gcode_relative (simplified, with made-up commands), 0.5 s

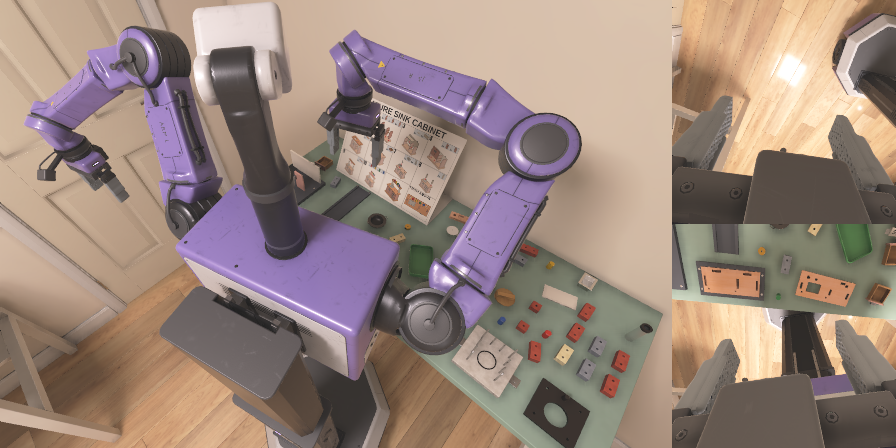R 357 24 380, 0 0 -100, 0 -100 0, 94. L 78 613 271, 0 0 -100, 0 -100 0, 94. Base. Camera -178 -234 865, 54 32 -78, 46 -89 -5

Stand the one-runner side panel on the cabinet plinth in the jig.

T2 G91 G1 X29.3 Y-12.3 Z-11.1 A-0.1 B0.0 C-1.2 S45.7
